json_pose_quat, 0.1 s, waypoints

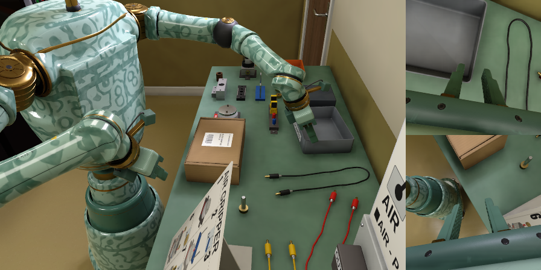R 390 -204 173, 3 53 -85, 100 -4 0, 40. L 683 197 76, 39 17 -91, 40 -92 0, 30. Base. Camera 748 -612 642, -39 71 -58, 90 43 -7
{"right": {"position": [0.390, -0.204, 0.173], "rotation": [0.191, -0.694, -0.664, -0.201], "gripper": 0.040}, "left": {"position": [0.683, 0.197, 0.076], "rotation": [0.045, -0.957, -0.197, -0.211], "gripper": 0.030}, "base": [0.000, 0.000, 0.000]}

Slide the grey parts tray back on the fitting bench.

{"right": {"rotation": [0.194, -0.692, -0.666, -0.201]}, "left": {"position": [0.684, 0.197, 0.077]}}
